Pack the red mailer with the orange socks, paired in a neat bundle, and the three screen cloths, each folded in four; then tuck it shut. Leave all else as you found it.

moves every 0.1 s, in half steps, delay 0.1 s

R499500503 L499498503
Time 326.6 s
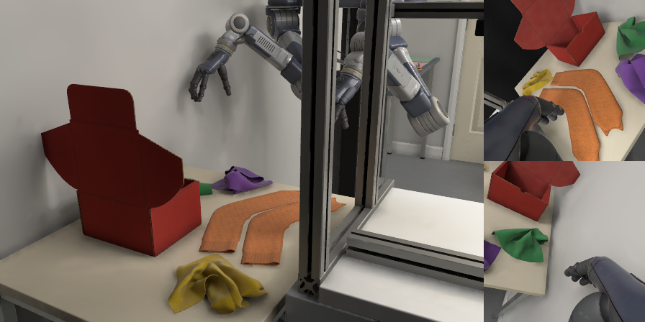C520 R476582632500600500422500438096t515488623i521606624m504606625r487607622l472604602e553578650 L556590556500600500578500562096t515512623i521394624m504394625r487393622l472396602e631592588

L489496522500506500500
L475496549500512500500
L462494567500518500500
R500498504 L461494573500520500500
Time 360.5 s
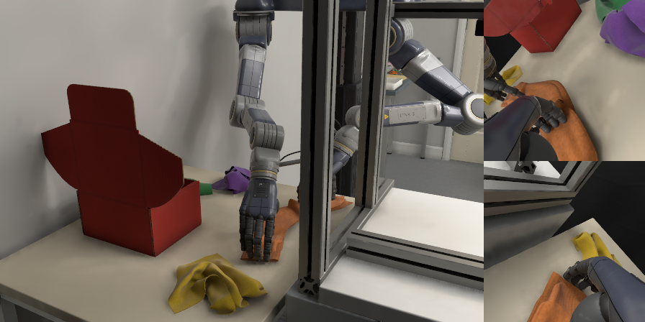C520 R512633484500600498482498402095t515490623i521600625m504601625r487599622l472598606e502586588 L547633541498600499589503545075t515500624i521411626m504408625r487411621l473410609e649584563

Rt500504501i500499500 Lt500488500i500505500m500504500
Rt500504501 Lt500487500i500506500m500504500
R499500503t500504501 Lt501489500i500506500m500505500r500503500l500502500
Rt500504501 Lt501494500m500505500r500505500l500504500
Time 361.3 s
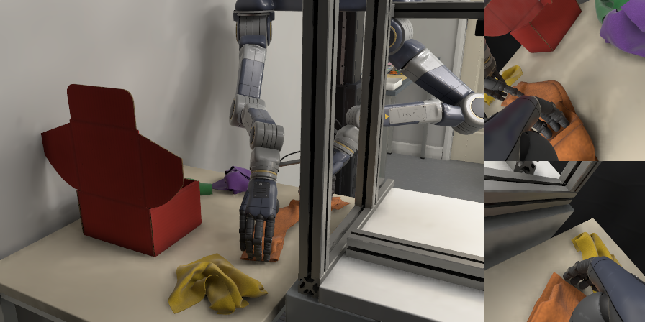C520 R512633484500600498482498402089t515494624i521599626m504599625r487599622l472599605e502585588 L547633541498600499589503545054t515487624i521419626m504416625r487421621l473419609e650584563

Lr500503500l500503500
Lm500502500
hold
Li500501500r500501500
Ll500501500
L502502503t500501500i500499500m500499500r500498500l500498500
Rt499502501 Lm500499500r500495500l500495500
L505502504t500510500i500489500m500491500r500485500l500485499
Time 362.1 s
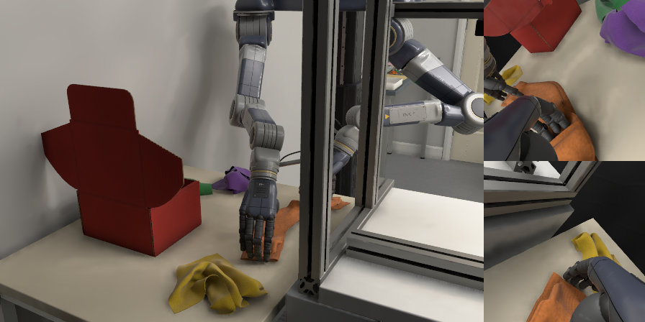C520 R512633484500600498482498402088t515496624i521599626m504599625r487599622l472599605e502585588 L547633541498600499589503545052t515487624i521421626m504419625r488425622l473423609e650583563

Rt499502501 L505502504t500503500i500497500m500499500r500493500l500489499
L505502504t500511500i500490500m500492500r500489500l500493499
Rt500501500 L505502504t500506500i500495500m500497500r500497500l500499500
L506502506t501516499i500486499m500487500r500490500l500495499
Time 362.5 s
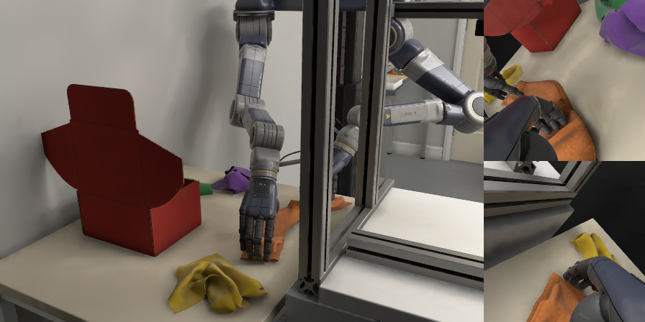C520 R512633484500600498482498402087t515496625i521599626m504599625r487599622l472599605e502585588 L548633542497600499589503545062t515491624i521414626m504413625r487414622l473410608e651583563

Lt501518498i500487498m500486499r500491500l500493498
R499490503 L503502505t501518497i500493499m500486499r500492500l500493497
R499476503 L502500503t501512498i500500501m500491499
R498468501t499500500 Li500502501m500496500
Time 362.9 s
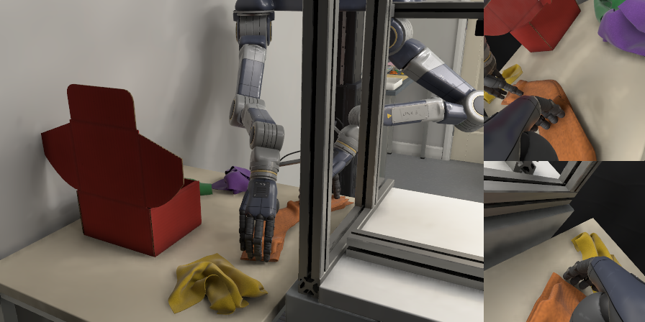C520 R512632484500600499482499402087t515496625i521599626m504599625r487599622l472599605e502585588 L549633542498600499589503545094t515508623i521399624m504398625r487402622l472404607e652582564

R499466503t500499500 Lt500499501i500502501m500497500
R499468503 Lt500488503i500504501m500503501r500504500l500501500
R499468503 Lt500482503i500506501m500506501
R498478501 Lt500482503i500507501m500507501
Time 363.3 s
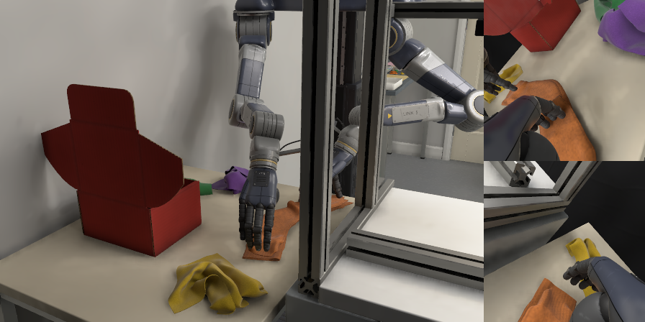C520 R512626484500600498483498402088t515496625i521599626m504599625r487599622l472599605e502585588 L549633542497600499589503545096t516511623i521402626m504394625r487402622l473404607e652582564

R498490501 Lt500488501
R499498503 Ll499497499
Lt500498500r500501500
Lt500502500i500500499r500502500l499498499
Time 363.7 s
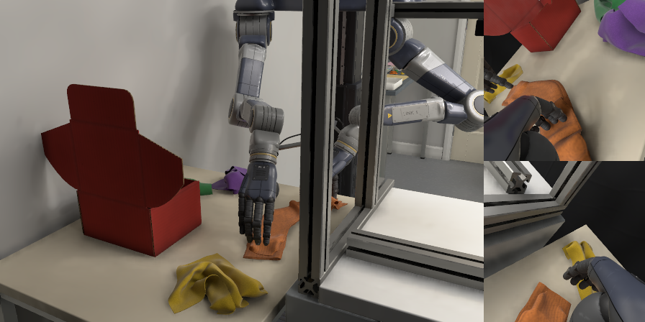C520 R511623484500600498482498402088t515496625i521599626m504599625r487599622l472599605e501584587 L549633542497600499589503545074t516494626i521408627m504401626r487405622l473407608e652582564

Lt500504499i500499499
Lt500505499i500498499
R499492503e496488497 L499494503r500501500l500501501e498494501
R499476503e496474497 L499478503r500502500e498480501
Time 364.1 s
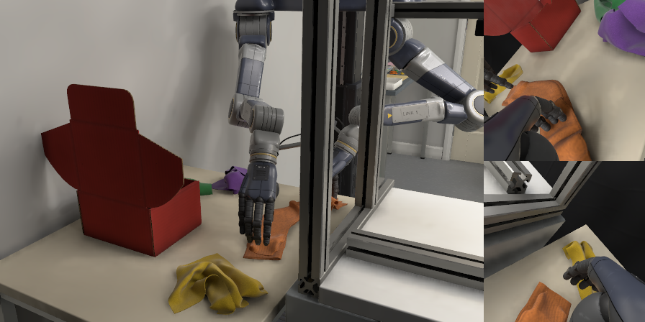C520 R512623484500600498482498402088t515496625i521599626m504599625r487599622l472599605e501584587 L549633542497600499589503545077t515496625i521407626m504401626r487407622l472406607e652582564

R499458503e498460497 L499462503t500502500e499464498
R500448504e500454496 L499450503t500507500i500496500r500493500l500495498e498458497
R499448503e500452496 L499446503e498456497
R499452503e500454496 L499450503e498456497
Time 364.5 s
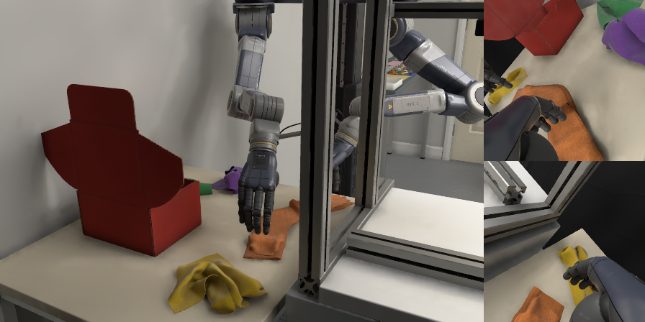C520 R512615484500600498482498402088t515496625i521599626m504599625r487599622l472599605e501577587 L549625542497600499589503545083t515501625i521405626m504401626r487407622l472406607e652575564

R501456502e501454497 L499456503i500499500e499458498
R501466502e502458499 L499466503e498460501
R499482503e502470499 Le499474503
L501496502
